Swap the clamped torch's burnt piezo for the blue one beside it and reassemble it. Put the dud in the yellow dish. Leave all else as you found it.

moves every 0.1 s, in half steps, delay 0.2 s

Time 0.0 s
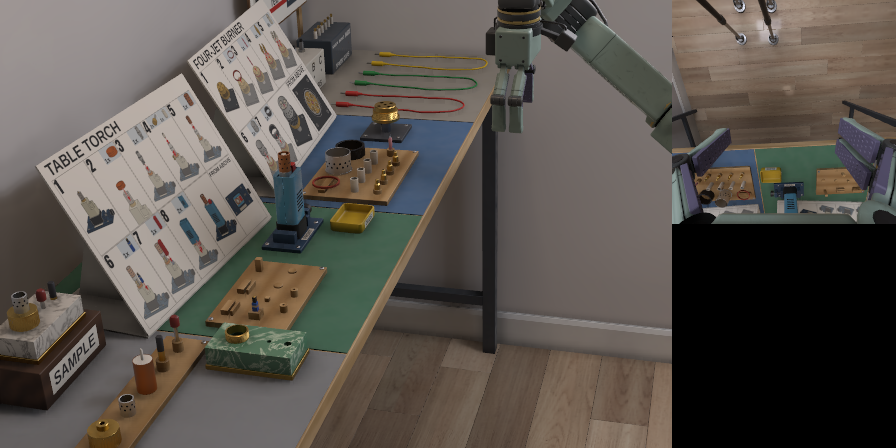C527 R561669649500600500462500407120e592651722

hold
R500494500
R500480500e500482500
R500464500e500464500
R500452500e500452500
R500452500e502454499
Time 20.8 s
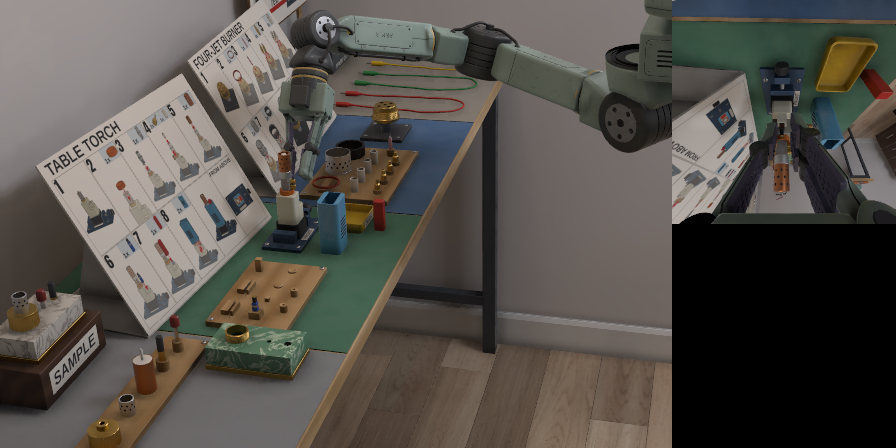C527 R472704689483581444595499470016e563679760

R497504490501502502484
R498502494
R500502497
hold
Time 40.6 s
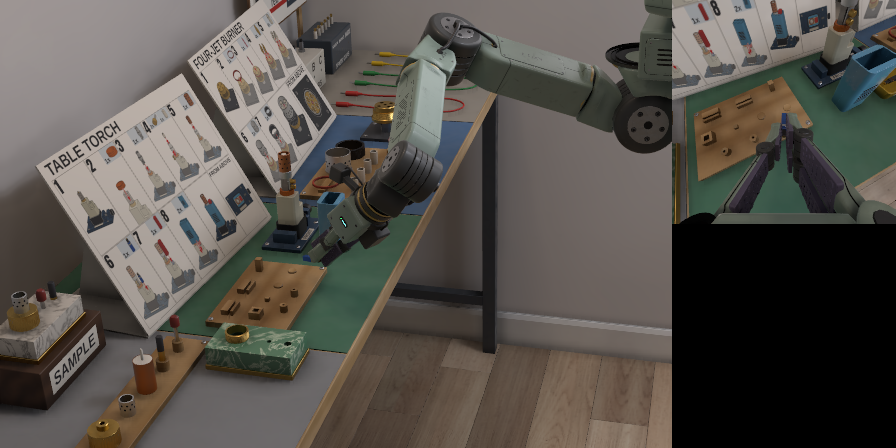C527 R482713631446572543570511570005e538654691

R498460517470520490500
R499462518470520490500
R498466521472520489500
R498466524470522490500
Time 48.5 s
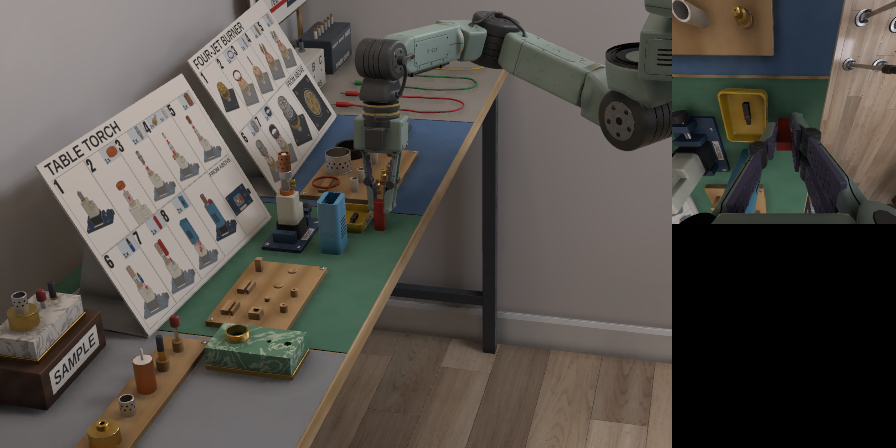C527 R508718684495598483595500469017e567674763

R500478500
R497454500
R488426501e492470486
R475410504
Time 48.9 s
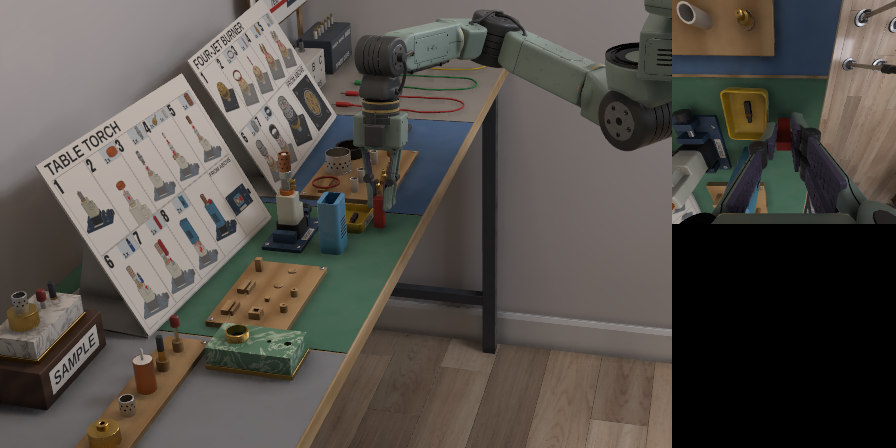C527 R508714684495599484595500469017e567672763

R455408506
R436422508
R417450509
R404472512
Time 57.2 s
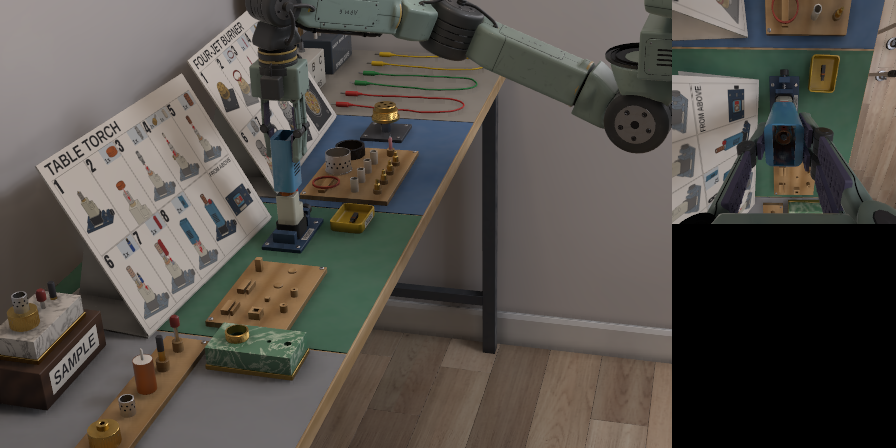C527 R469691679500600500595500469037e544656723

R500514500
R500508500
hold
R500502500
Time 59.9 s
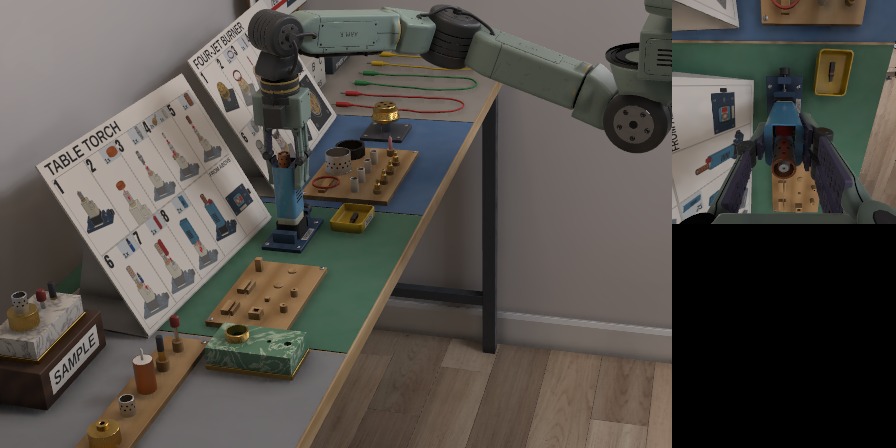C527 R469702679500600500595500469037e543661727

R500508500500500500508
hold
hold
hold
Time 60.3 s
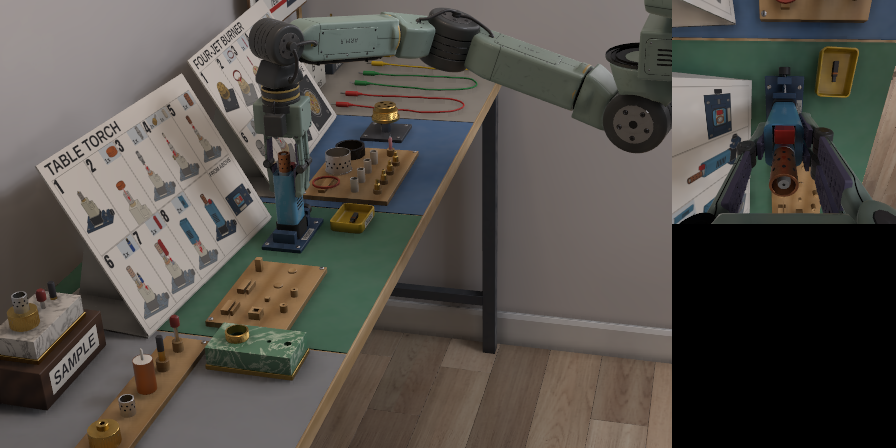C527 R469705679500600500595500469038e543662728

hold
hold
R500474500
R500448500
R502440499
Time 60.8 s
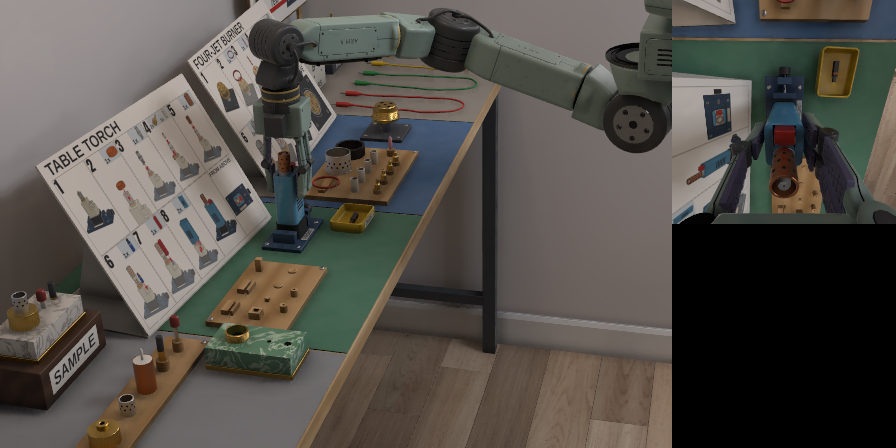C527 R469705679500600500595500469045e543662728

R500452500500500500483
R498472501
hold
hold
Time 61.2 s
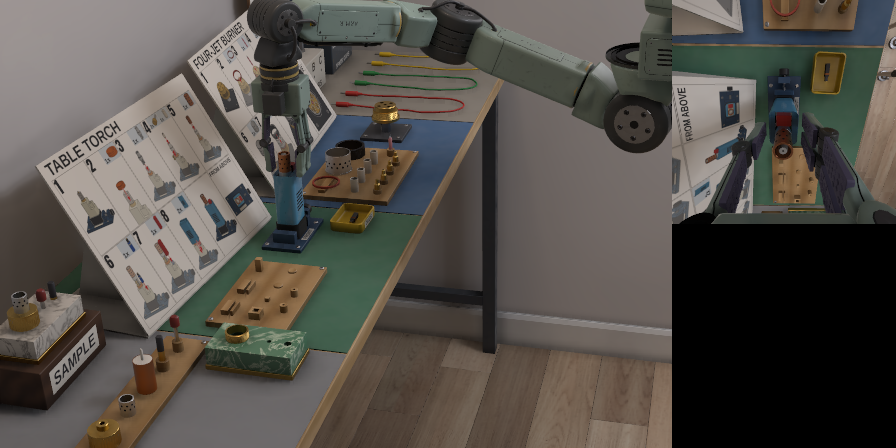C527 R469693679500600500595500469043e544657724

R500506500
R500512500
R500518500
R500522500
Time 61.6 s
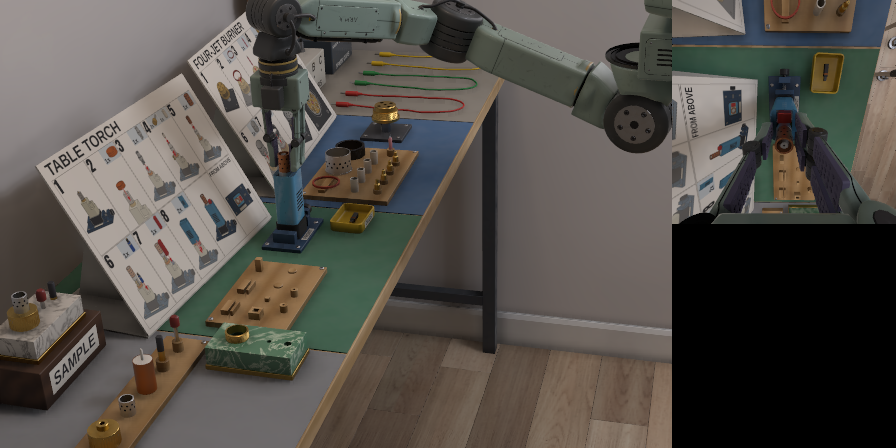C527 R469693679500600500595500469028e544657724

R500524500
R500532500
R498538501
R497540500500500497500
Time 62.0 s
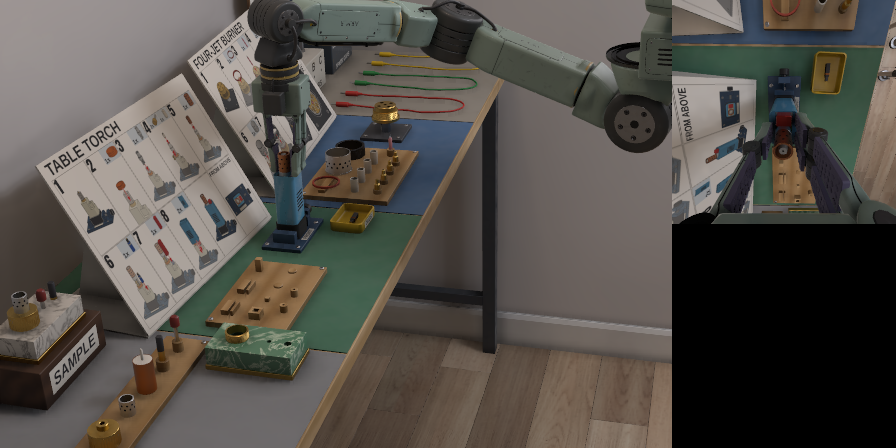C527 R469695679499600500595501469028e543658725

hold
hold
R497508502
R497478502500500497540
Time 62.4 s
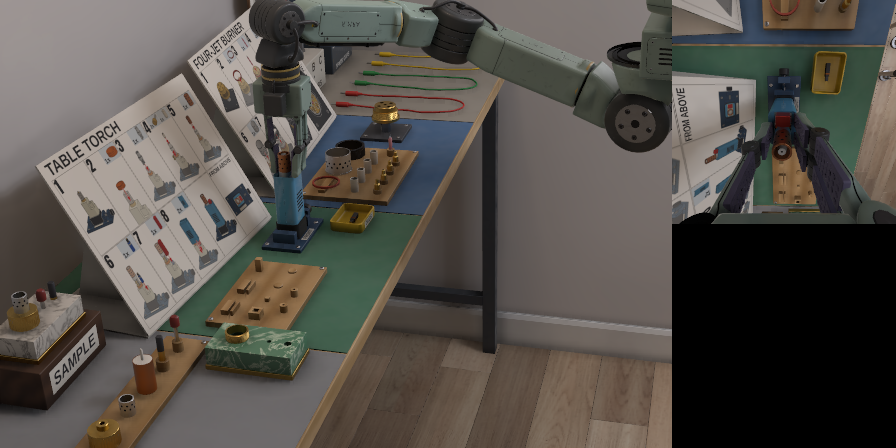C527 R469696679499600500595501469029e543658725

R498442501
R504412499
R515410494e506466475
R529426488
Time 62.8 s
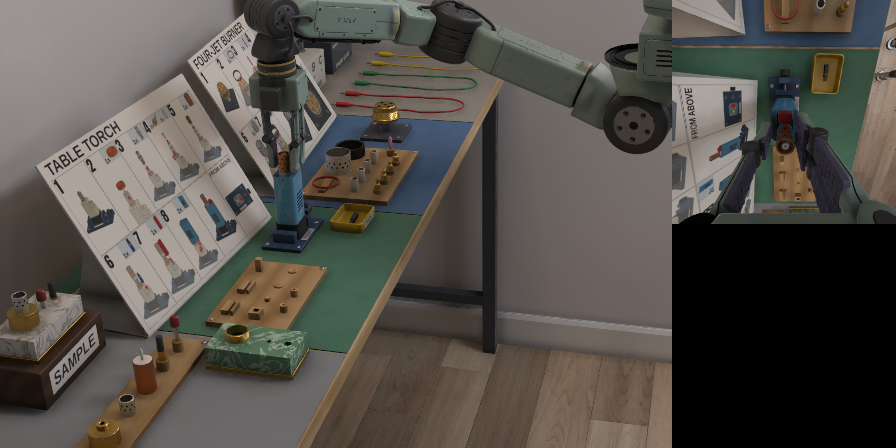C527 R469691679500600500595500469032e543655723

R539454488
R539478488
R524494492
hold
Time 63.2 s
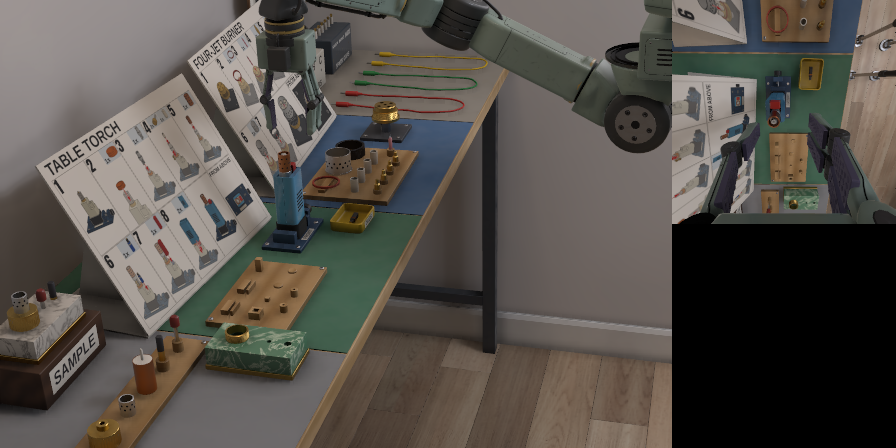C527 R474675677500600500595500469065e546649720

hold
hold
hold
hold
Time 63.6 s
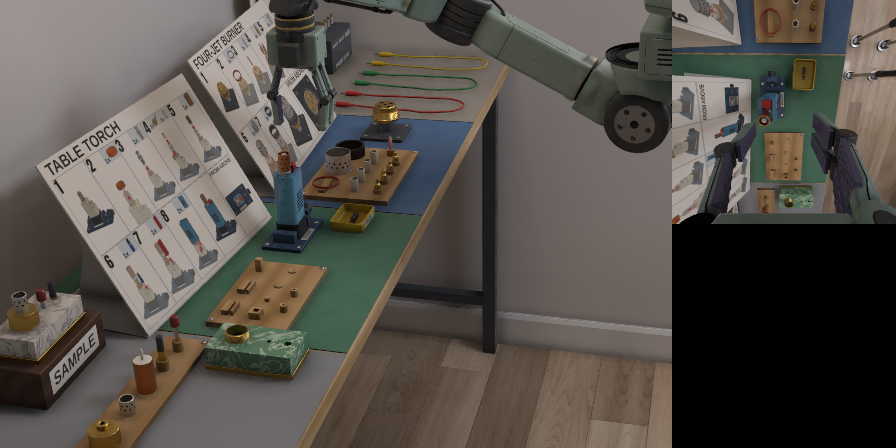C527 R477675676500600500595500469070e547648722

hold
hold
hold
hold
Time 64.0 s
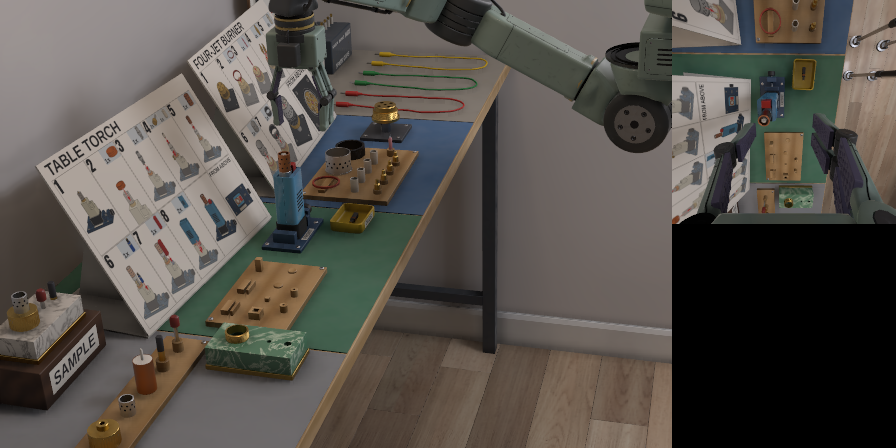C527 R477675676500600500595500469070e547648722

hold
hold
hold
hold
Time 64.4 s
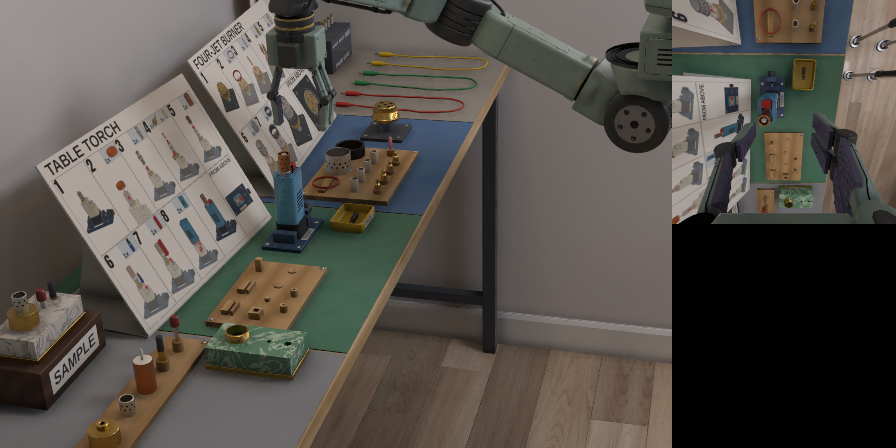C527 R477675676500600500595500469070e547648722

done
